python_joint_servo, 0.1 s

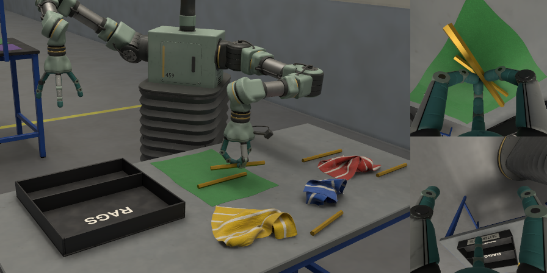R joints -30 130 26 114 -84 81 105, 414 -347 190, 0 0 -100, 0 100 0, 142, tips 0 -82 147, 71 41 147, -71 41 147. L joints 85 53 -87 101 -128 109 43, 497 305 56, 0 0 -100, 86 51 0, 7, tips 0 19 133, 7 -4 132, -6 -4 133. Torso joints 344. Base. Camera 1883 512 655, -92 -21 -34, -24 97 4
right.servo_j([-0.516, 2.271, 0.449, 1.990, -1.468, 1.406, 1.826])
right.gripper.move(0.142)
right.move_thumb(0.000, -0.082, 0.147)
right.move_index(0.071, 0.041, 0.147)
right.move_middle(-0.071, 0.041, 0.147)
left.servo_j([1.484, 0.922, -1.517, 1.757, -2.240, 1.904, 0.757])
left.gripper.move(0.007)
left.move_thumb(0.000, 0.019, 0.133)
left.move_index(0.007, -0.004, 0.132)
left.move_middle(-0.006, -0.004, 0.133)
torso.move(0.344)
base.move(0.000, 0.000, 0.000)

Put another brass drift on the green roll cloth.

left.servo_j([1.465, 0.848, -1.493, 1.664, -2.262, 1.919, 0.912])
left.gripper.move(0.000)
left.move_thumb(0.000, 0.015, 0.130)
left.move_index(0.003, -0.002, 0.129)
left.move_middle(0.000, 0.000, 0.128)
